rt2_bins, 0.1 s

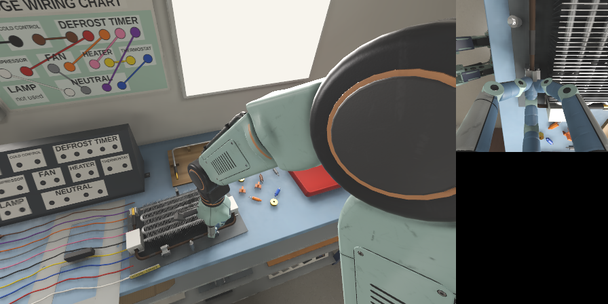R 338 134 57, 1 0 -100, 91 -42 0, 0, tips 0 -7 145, 2 6 144, -1 -1 143. Base. Camera 54 185 633, 69 -22 -69, -30 -95 0

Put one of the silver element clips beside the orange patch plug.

0 128 128 129 128 128 128 236 128 126 129 129 131 130 126 129 129 128 128 128
